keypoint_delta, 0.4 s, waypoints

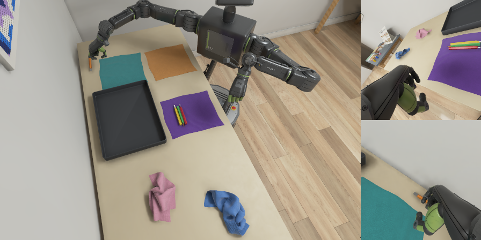R -509 982 1056, 2 100 0, -97 1 -26, 14, tips 17 27 106, 17 67 108, 6 43 74, -10 40 66, -21 39 60. L 272 930 698, -1 100 0, 40 1 92, 17, tips 17 -24 106, 17 -69 108, 7 -44 74, -10 -40 66, -22 -39 59. Base. Camera 1835, 0 85 52, 100 0 0

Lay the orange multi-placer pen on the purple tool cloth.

R413540534502500501493500499t500500500i500500500m500500500r500500500l500500500 L500500499498500497501500505t500499500i500499500m500500499r500500500l500500499 B500500500
